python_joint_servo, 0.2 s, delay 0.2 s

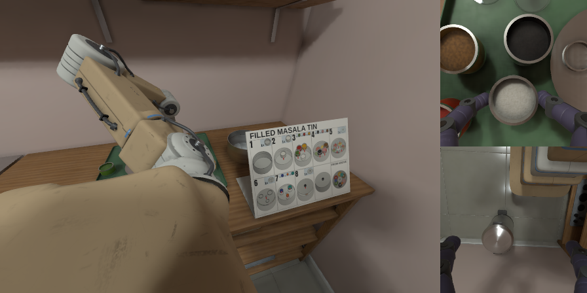R joints 116 34 -91 137 -84 23 104, 273 -212 125, 0 0 -100, 0 100 0, 126, tips 0 -74 146, 0 74 147. L joints 51 138 -94 116 -65 12 -5, -88 588 42, -27 -8 -96, -29 96 0, 55, tips 0 36 146, 0 -36 147. Torso joints 476. Base. Head 75 35. Camera 44 87 501, 22 78 -58, 96 -27 0
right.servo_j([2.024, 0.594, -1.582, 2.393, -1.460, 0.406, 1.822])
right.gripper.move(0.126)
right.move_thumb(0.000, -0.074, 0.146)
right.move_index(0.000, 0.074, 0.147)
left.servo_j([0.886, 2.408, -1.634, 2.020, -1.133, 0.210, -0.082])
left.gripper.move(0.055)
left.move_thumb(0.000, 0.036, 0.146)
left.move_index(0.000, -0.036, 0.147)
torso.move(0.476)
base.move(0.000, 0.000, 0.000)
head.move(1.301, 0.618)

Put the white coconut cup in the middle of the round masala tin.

left.gripper.move(0.037)
left.move_thumb(0.000, 0.024, 0.144)
left.move_index(0.000, -0.018, 0.143)
head.move(1.299, 0.619)
